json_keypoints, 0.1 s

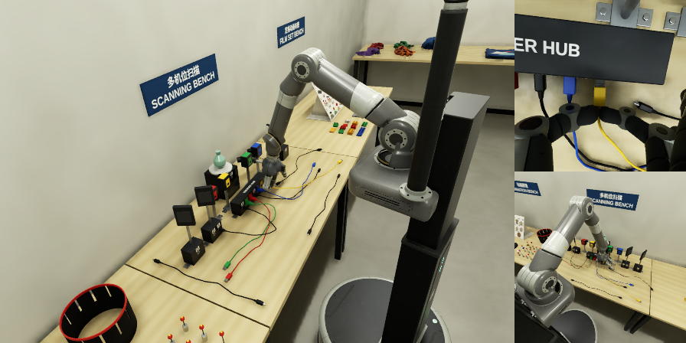R 625 38 35, 14 0 -99, 29 -96 4, 0, tips 0 -15 158, 30 116 164, 0 8 160, -30 117 164. Base. Camera -272 1027 956, 60 -60 -52, -74 -67 -8
{"arm": {"points": [607.7, 37.7, 153.7, 621.8, 47.7, 34.5, 627.5, 28.6, 35.2], "thumb": [0.0, -14.5, 157.8], "index": [30.3, 116.1, 164.2], "middle": [0.0, 8.1, 159.9], "ring": [-30.3, 116.6, 163.6]}, "base": [0.0, 0.0, 0.000]}

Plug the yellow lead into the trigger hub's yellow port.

{"arm": {"points": [613.7, 39.7, 153.5, 627.9, 49.6, 34.3, 633.6, 30.5, 35.1], "thumb": [0.0, -12.4, 156.5], "index": [30.3, 116.3, 163.6], "middle": [0.0, 4.1, 157.0], "ring": [-30.3, 116.5, 163.7]}, "base": [0.1, 0.0, 0.000]}
